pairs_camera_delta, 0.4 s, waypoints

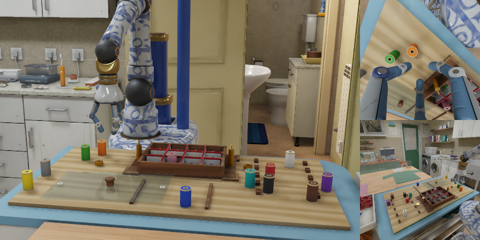R -228 27 1444, 0 97 25, 100 0 -1, 42, tips 0 -29 146, 25 15 147, -25 14 146. Base. Camera 501, 1 -97 -25

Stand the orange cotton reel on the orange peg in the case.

position x=-32 y=+12 z=+24 rotation rx=+0.1 ry=+2.0 rz=+1.0 grip=+1 thumb thumb_x=+0 thumb_y=+0 thumb_z=+0 index index_x=+0 index_y=+0 index_z=+0 middle middle_x=+0 middle_y=+0 middle_z=+0 | base forward=+0 left=+0 turn_left=+0.0
